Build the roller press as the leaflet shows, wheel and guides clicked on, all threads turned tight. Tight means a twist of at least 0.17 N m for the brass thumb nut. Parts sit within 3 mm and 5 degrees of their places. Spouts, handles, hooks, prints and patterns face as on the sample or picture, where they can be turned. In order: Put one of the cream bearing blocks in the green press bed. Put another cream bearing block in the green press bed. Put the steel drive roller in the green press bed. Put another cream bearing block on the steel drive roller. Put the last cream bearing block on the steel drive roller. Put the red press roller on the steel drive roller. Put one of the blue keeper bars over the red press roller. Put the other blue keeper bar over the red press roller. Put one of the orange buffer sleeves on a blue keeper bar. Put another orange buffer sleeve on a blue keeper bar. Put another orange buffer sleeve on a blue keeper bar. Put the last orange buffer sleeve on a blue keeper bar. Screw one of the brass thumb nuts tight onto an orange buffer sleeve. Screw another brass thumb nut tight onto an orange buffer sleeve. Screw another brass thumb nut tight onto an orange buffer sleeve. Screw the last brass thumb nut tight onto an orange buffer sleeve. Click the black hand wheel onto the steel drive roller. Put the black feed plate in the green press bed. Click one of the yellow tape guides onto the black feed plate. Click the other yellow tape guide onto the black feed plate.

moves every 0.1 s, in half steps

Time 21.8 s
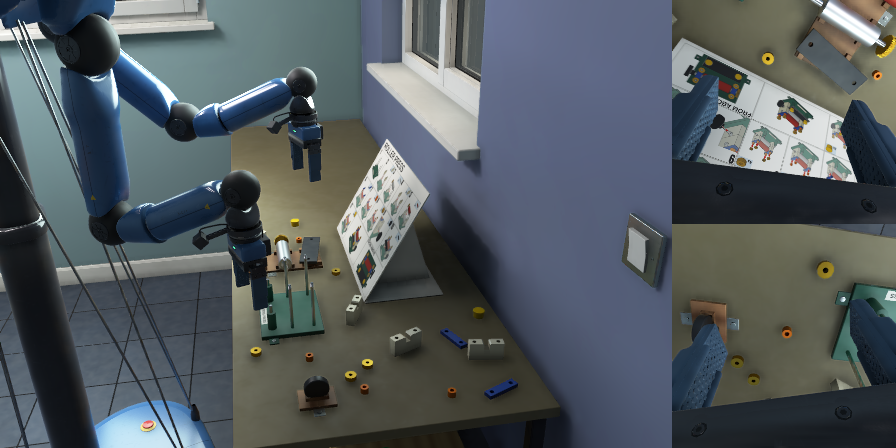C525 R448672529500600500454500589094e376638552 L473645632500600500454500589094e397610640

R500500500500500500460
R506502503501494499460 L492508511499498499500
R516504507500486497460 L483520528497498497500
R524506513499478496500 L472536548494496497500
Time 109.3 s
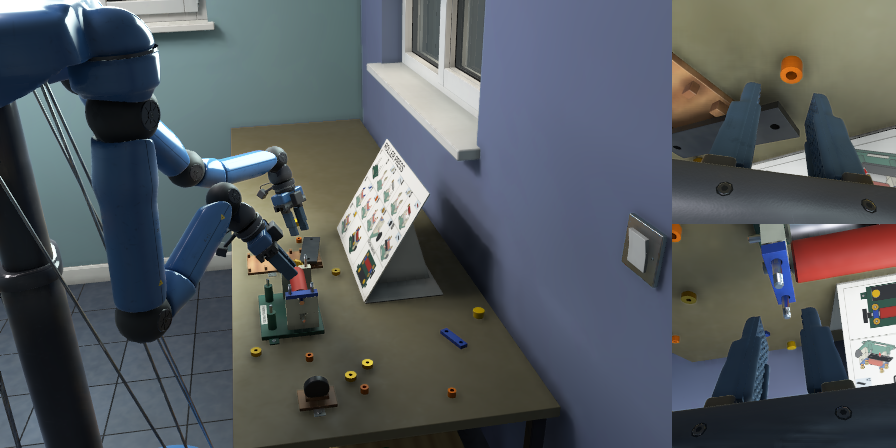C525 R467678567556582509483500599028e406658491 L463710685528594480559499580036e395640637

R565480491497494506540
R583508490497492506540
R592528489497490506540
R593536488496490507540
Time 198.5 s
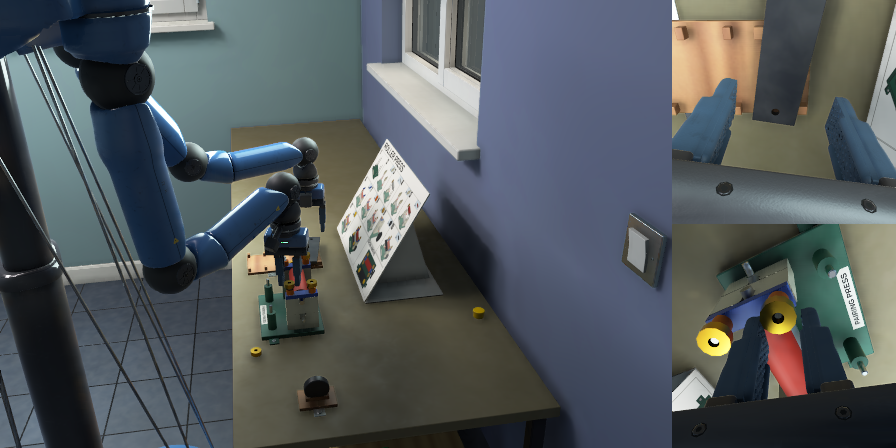C525 R464689570500600500400500509027e415643508 L471696658500600500600500496069e401629619

R495500462
R497500466
R504500479
R508500494
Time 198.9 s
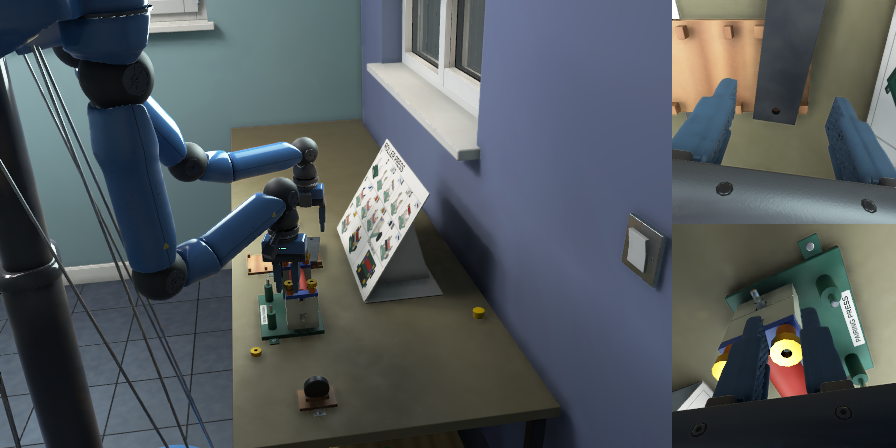C525 R464689563500600500400500509027e412643503 L471696658500600500600500496069e401629619

R507500516
R506500531
R509500540
R506500537
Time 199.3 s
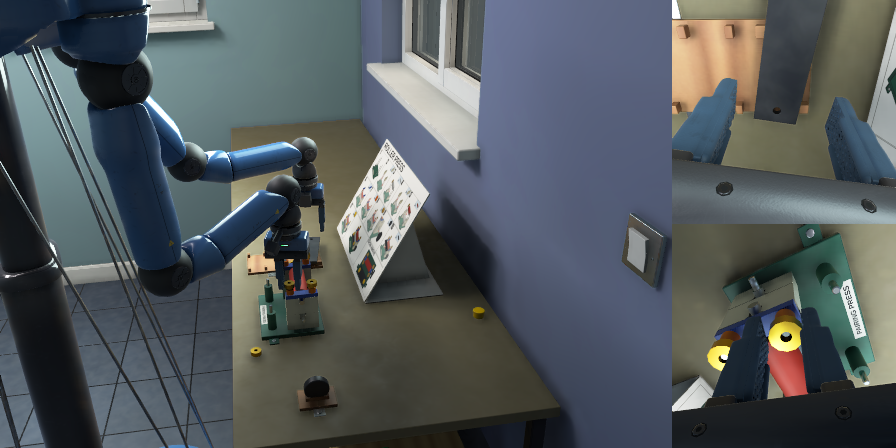C525 R464689566500600500400500508027e415643507 L471696658500600501600500496069e401629619

R500500525
R494500509
R493500487
R494498472
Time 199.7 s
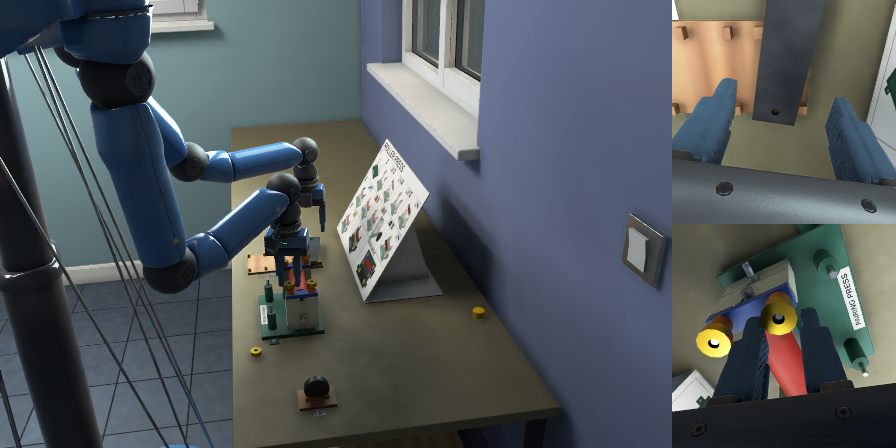C525 R464689569500600500400500509027e415643507 L471696658500600500600500496069e401629619

R494498463
R497500466
R503502477
R508500494
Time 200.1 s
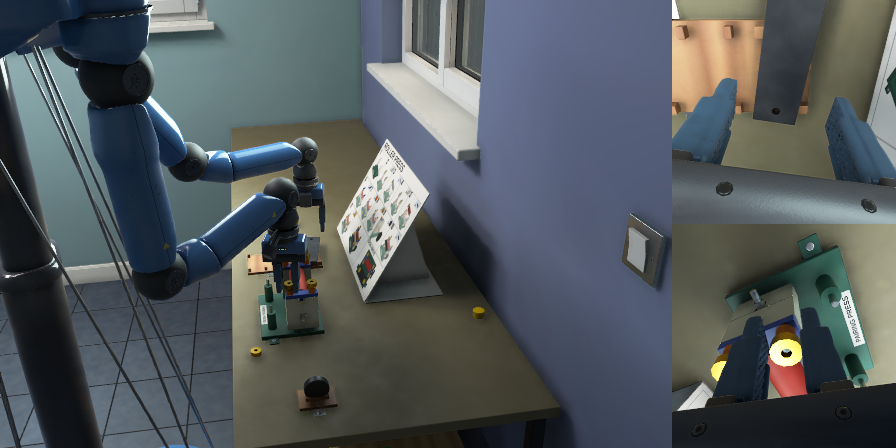C525 R463689563500600500400500509027e412643503 L471696658500600500600500496069e401629619

R509500514
R506500531
R509500540
R507500538
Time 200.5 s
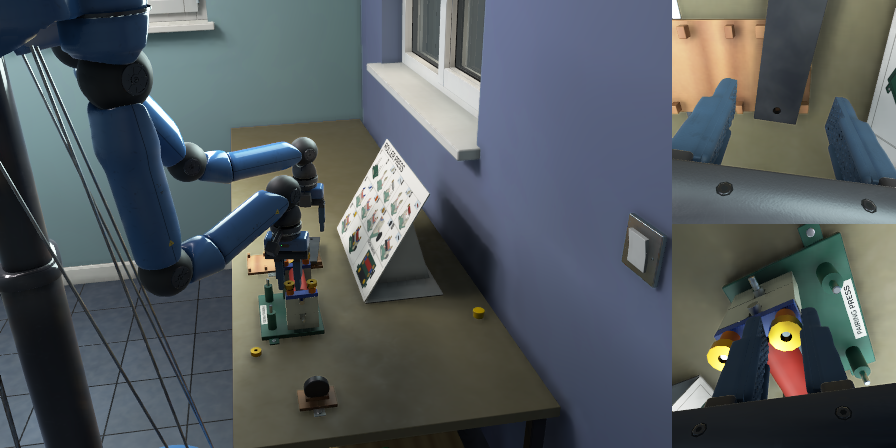C525 R464689566500600500400500508027e415643507 L471696658500600501600500496069e401629619

R500498525
R493498507
R491500486
R496500470
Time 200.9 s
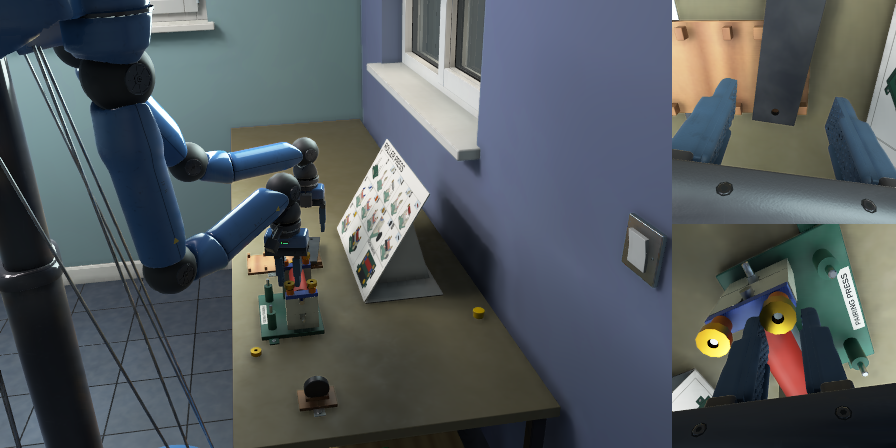C525 R464689570500600500400500509027e415643507 L471696659500600500600500496069e401629619

R495500462
R496498465
R504500479
R508500494
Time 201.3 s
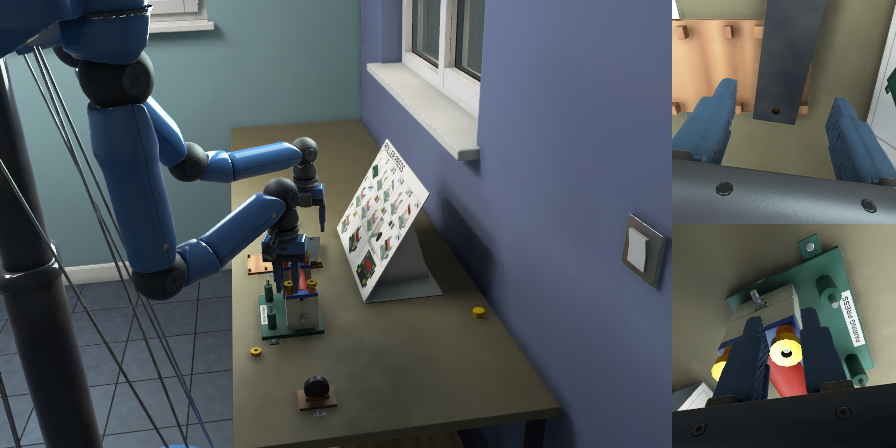C525 R463689563500600500400500509027e412643503 L471696658500600500600500496069e401629619

R507500516
R506500531
R509500540
R506500537
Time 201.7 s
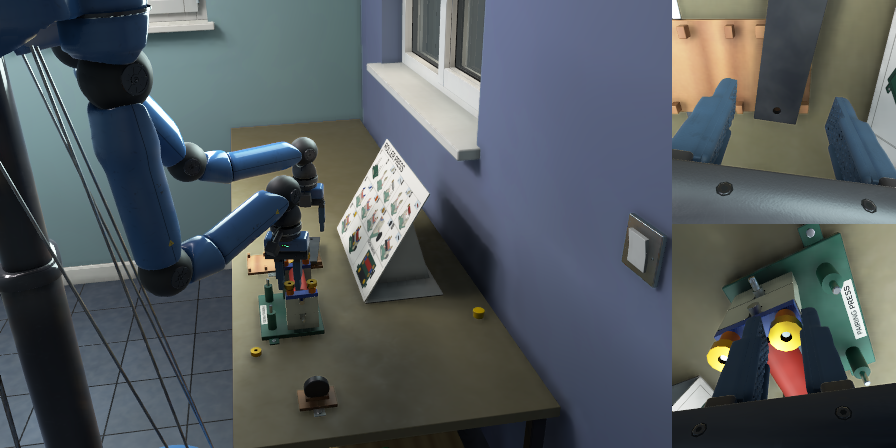C525 R464689567500600499400500508028e415643507 L471696658500600501600500496069e401629619

R500500525
R494500509
R493498487
R493498470
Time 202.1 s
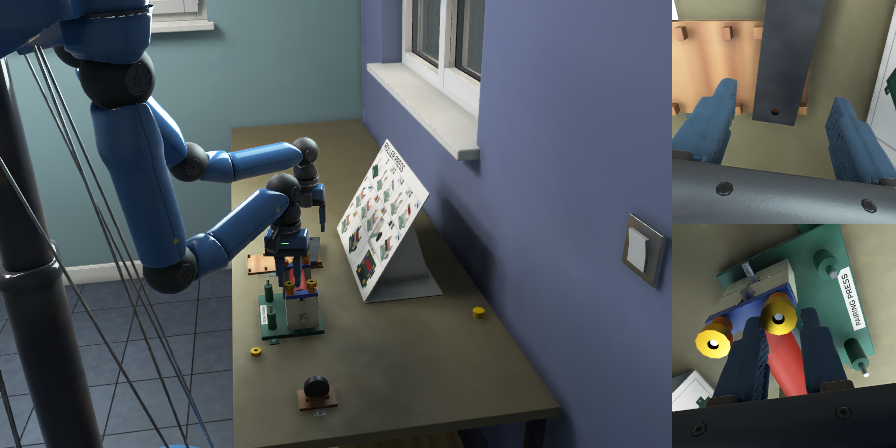C525 R464689570500600500400500509027e415643507 L471696658500600500600500496069e401629619

R494500463
R496500465
R503500477
R510500493
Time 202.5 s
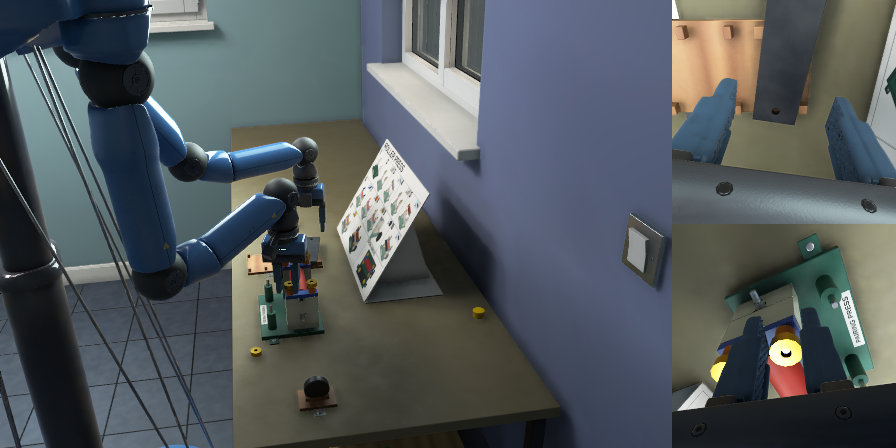C525 R464689563500600500400500509027e412643503 L471696658500600500600500496069e401629619

R509500514
R506500531
R507500541
R507500538
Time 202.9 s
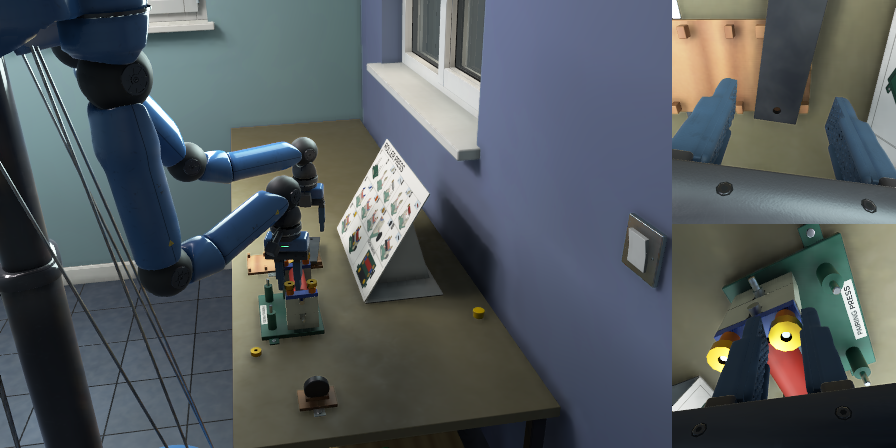C525 R464689566500600500400500508027e415643507 L471696658500600501600500496069e401629619

R500500525
R493498507
R491498486
R496500470
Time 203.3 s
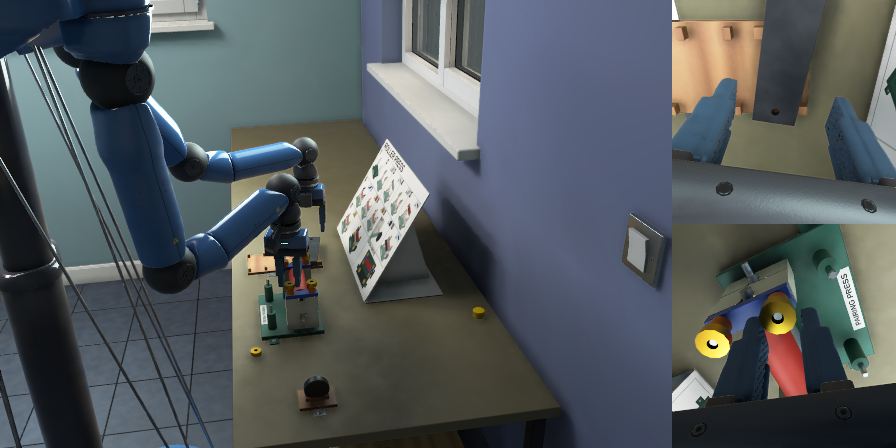C525 R464689570500600500400500509027e415643507 L471696659500600500600500496069e401629619

R495500462
R496500468
R500500494
R504500518
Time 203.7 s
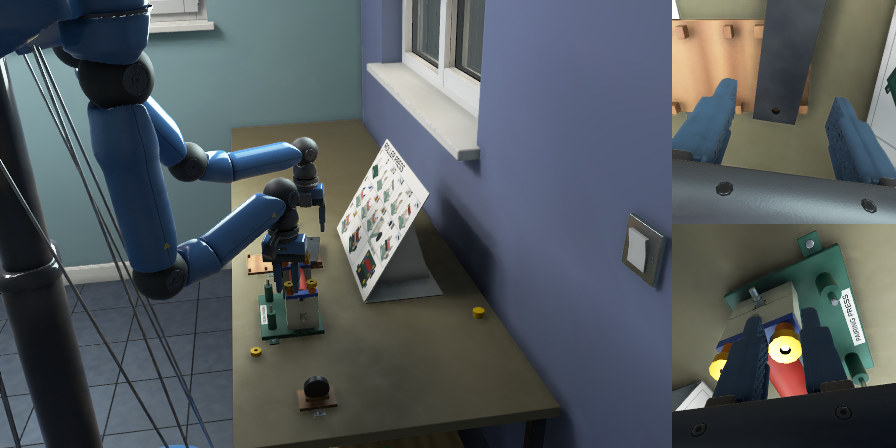C525 R463689564500600500400500509027e412643504 L471696658500600500600500496069e401629619

R506500520
R503500508
hold
hold
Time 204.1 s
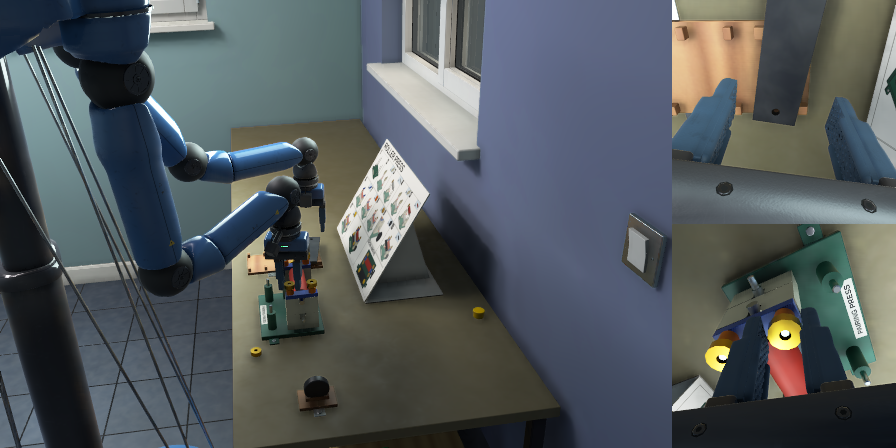C525 R464689567500600500400500509027e414643506 L471696658500600500600500496069e401629619

hold
hold
R500500500500472500500
R500500500500448500491
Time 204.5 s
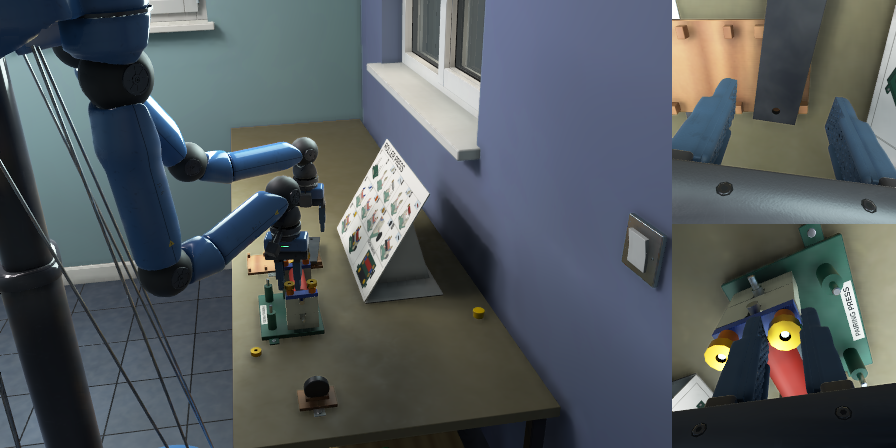C525 R464689567500600500400500500027e414643506 L471696658500600500600500496069e401629619

R500500500500462500500
hold
hold
hold
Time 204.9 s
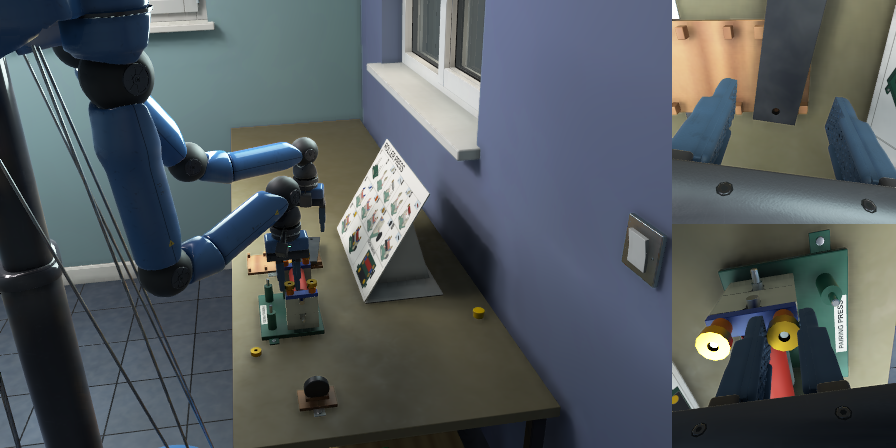C525 R464689567500600500401500483023e414643506 L471696658500600500600500496069e401629619

hold
R501498501500506500500
R501498501500540500493
R501498501501576499504
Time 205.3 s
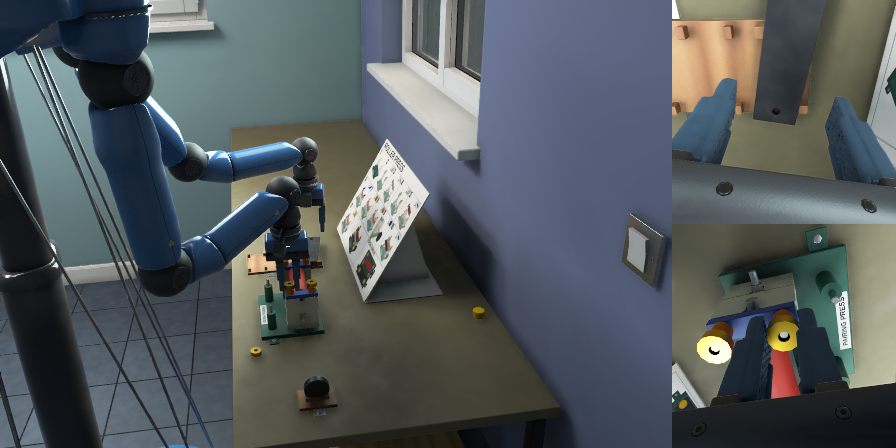C525 R464689567500600500400500496023e414643506 L471696658500600500600500496069e401629619

R501498501501590499500
R501498501500592500500
R501498501500592500500
R501498501500594500500
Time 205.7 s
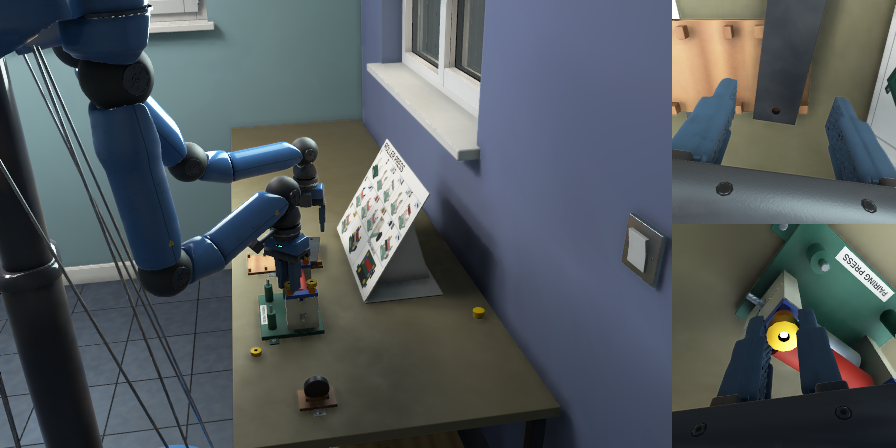C525 R464689567500600500421500561023e414643506 L471696658500600500600500496069e401629619

R500498500500594500500
R500498500500592500500
R500498500500592500500
R501498501500592500500
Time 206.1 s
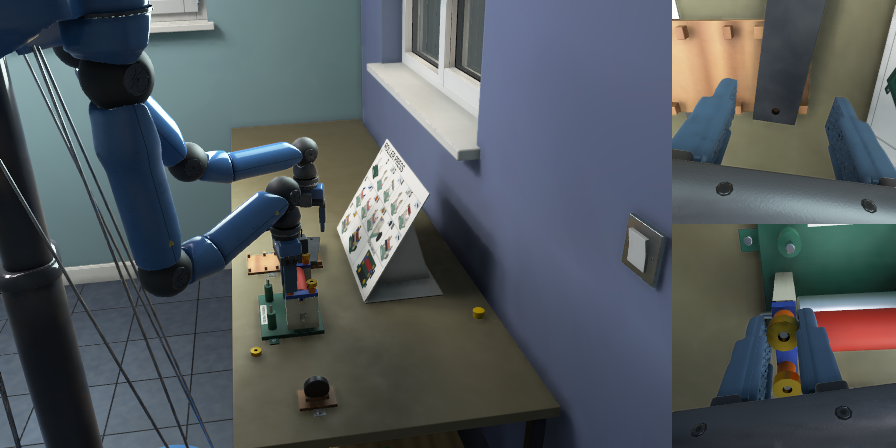C525 R464689567500600500472500596023e414643506 L471696658500600500600500496069e401629619

R501498501500586500500
R501498501500578500500
R501498501500568500500
R501498501500556500500
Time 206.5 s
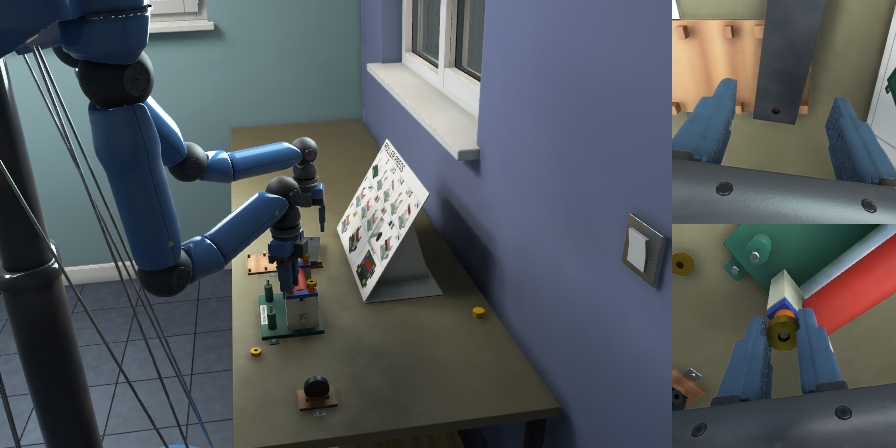C525 R464690567500600500539500592023e414643506 L471696658500600500600500496069e401629619

R501498501500544500500
R501498501500534500500
R501498501500520500500
hold
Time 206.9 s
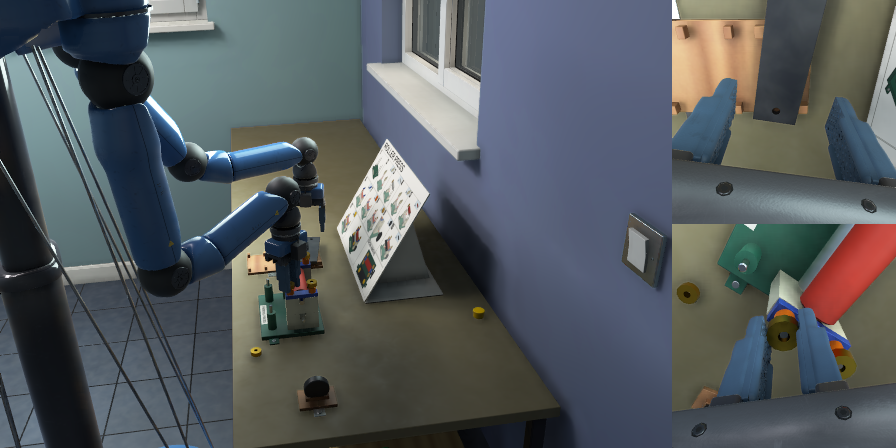C525 R464690566500600500560500580023e414643506 L471696658500600500600500496069e401629619

hold
R501498501500518500500
R501498501500532500500
R501498501500536500500
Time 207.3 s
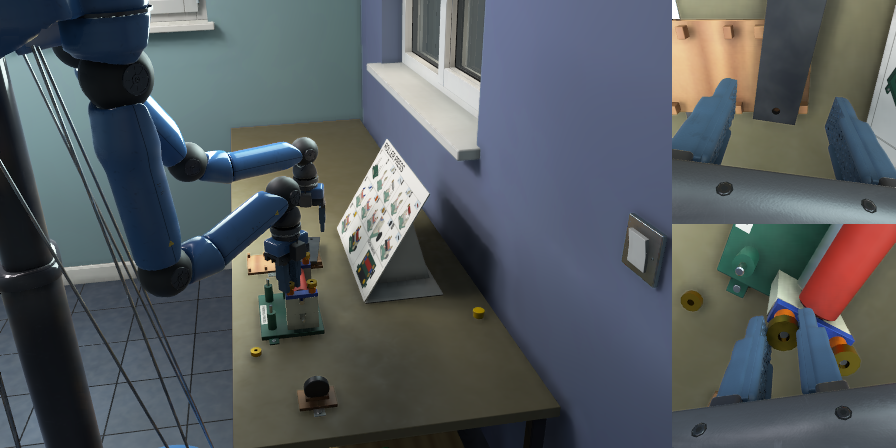C525 R464690566500600500569500572023e414643506 L471696658500600500600500496069e401629619

R501498501500536500500
R501498501500524500500
hold
hold
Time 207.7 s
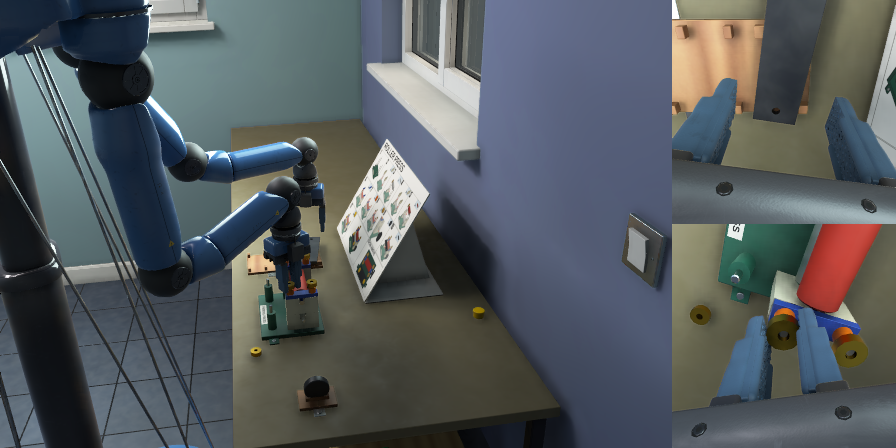C525 R464690566500600500579501561023e414643506 L471696658500600501600500496069e401629619

R500500500500500500500
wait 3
R500500500500500500510
hold
hold
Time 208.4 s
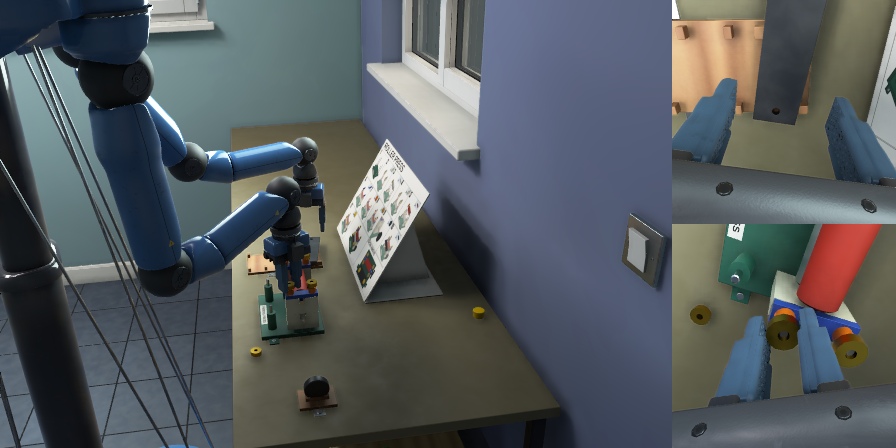C525 R464690566500600500579501561032e414643506 L471696658500600500600500496069e401629619

hold
R500498500
R500480500500502500500
R499456501501502499510
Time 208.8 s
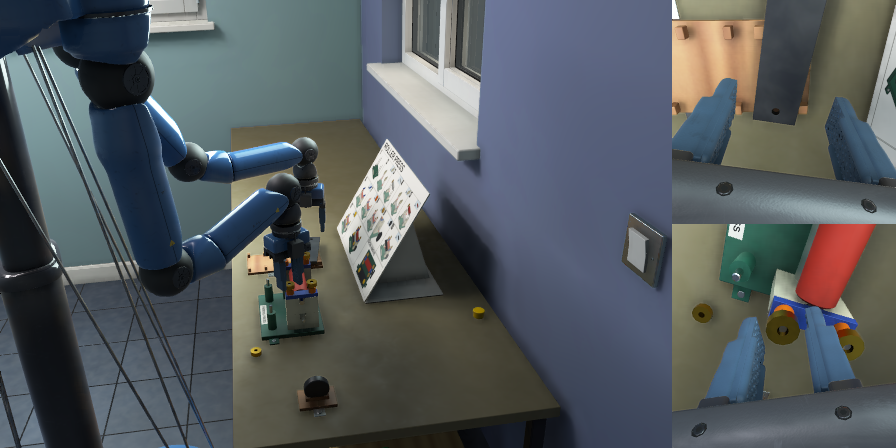C525 R464688566500600500580501560033e414643506 L471696658500600500600500496069e401629619

R491450492501494499500
R483456480500482500500
R477476472499474501500
R471500466500468500500
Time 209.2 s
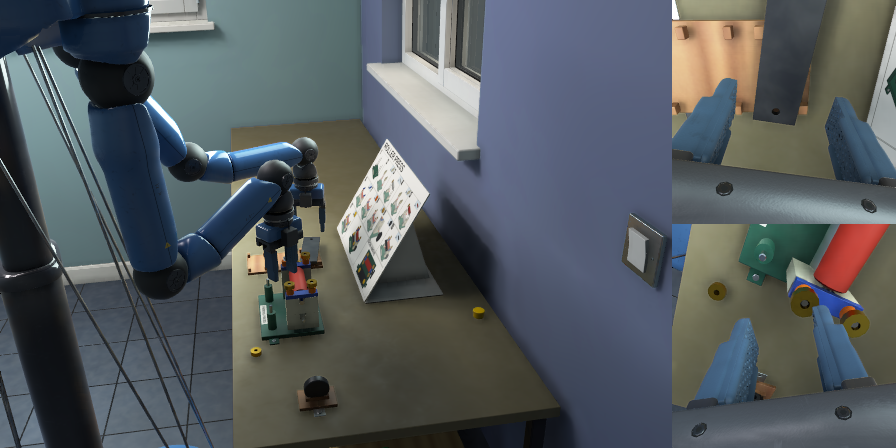C525 R460679562500600500570500571043e412643504 L471696658500600500600500496069e401629619

R469512463500466500500
R467516462500466500500
R469516463500466500500
R470516465500466500500
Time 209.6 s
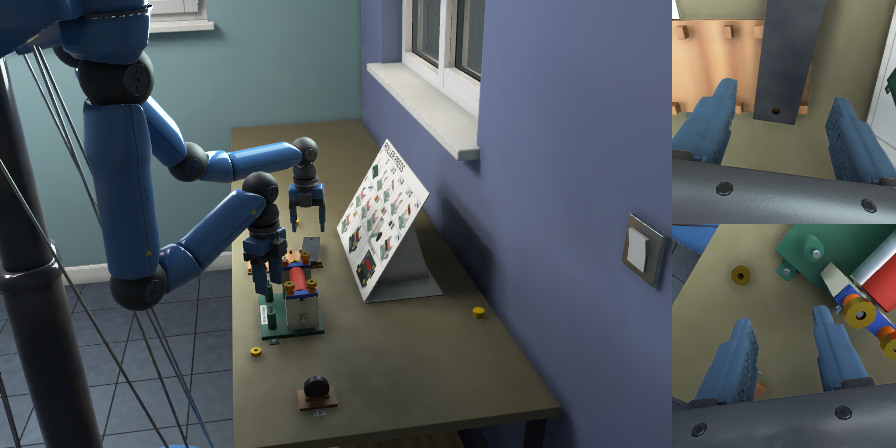C525 R453683554500600500549500587043e405643495 L471696658500600500600500496069e401629619

R471516466499466499500
R473520468499466499500
R474524472500466500500
R479528476499466501500
